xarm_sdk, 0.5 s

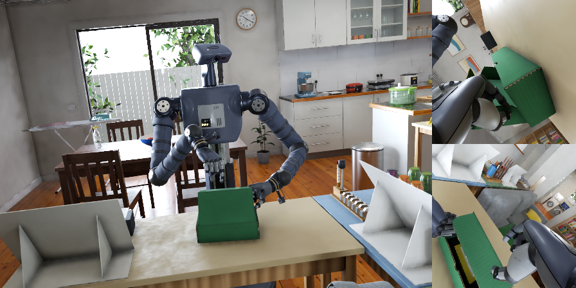R 445 19 220, 16 8 -98, 81 57 17, 35, tips 15 12 124, 15 81 126, 6 43 74, -10 40 66, -21 39 60. L 459 152 94, 94 -25 -22, 27 96 7, 0, tips 14 -36 123, 17 -49 122, 7 -45 61, -10 -43 56, -22 -42 51. Base. Camera 1801 111 659, -98 -6 -21, -4 99 -9
right.set_servo_cartesian([444.8, 19.3, 220.0, 170.1, 1.6, 124.9])
right.set_gripper_position(307)
right.move_thumb(14.8, 12.4, 124.2)
right.move_index(14.8, 81.0, 125.7)
right.move_middle(6.0, 43.1, 74.1)
right.move_ring(-9.9, 40.2, 66.1)
right.move_little(-21.0, 39.3, 59.5)
left.set_servo_cartesian([459.2, 152.2, 93.7, 161.1, 76.8, 146.0])
left.set_gripper_position(0)
left.move_thumb(14.5, -36.3, 123.3)
left.move_index(17.4, -49.4, 121.7)
left.move_middle(6.9, -44.6, 61.4)
left.move_ring(-9.7, -43.4, 55.7)
left.move_little(-21.8, -41.6, 51.2)
base.move(0.0, 0.0, 0.0)

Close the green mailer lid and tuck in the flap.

right.set_servo_cartesian([445.8, 59.3, 198.7, 171.2, 0.2, 120.8])
right.set_gripper_position(305)
right.move_thumb(15.0, 12.3, 124.3)
right.move_index(14.9, 80.5, 125.8)
right.move_middle(5.8, 43.3, 73.5)
right.move_ring(-9.9, 40.2, 65.9)
right.move_little(-20.7, 39.3, 59.5)
left.set_servo_cartesian([459.4, 151.2, 91.4, 161.7, 76.4, 146.2])
left.move_thumb(18.5, -57.7, 114.6)
left.move_index(22.3, -27.0, 107.4)
left.move_middle(6.8, -44.3, 63.1)
left.move_ring(-9.8, -43.6, 55.4)
left.move_little(-21.4, -41.6, 51.3)
